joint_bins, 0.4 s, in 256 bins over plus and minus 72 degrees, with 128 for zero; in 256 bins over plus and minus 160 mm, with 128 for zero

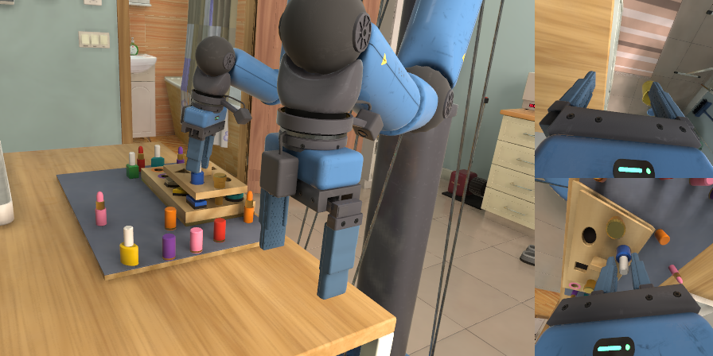R joints -24 -2 111 -9 -108 74, 396 -122 124, 9 -12 -99, 79 61 0, 27. L joints 23 21 91 1 -113 -23, 505 385 185, 0 0 -100, 0 100 0, 94. Torso joints 793. Base. Camera 761 705 409, -52 -79 -32, -85 53 7

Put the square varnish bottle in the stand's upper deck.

128 129 130 128 125 128 73 128 128 128 128 128 128 255 128 128 128 128
